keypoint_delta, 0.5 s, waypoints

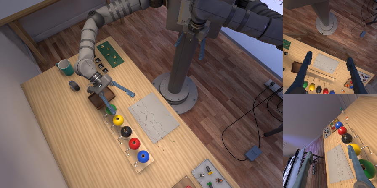R -120 824 345, 69 47 -55, -72 55 -43, 124. L 211 718 582, 0 100 0, 78 0 -62, 124. Camera 1086, -3 90 43, 100 4 0

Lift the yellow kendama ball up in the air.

R473494481461612506439455456
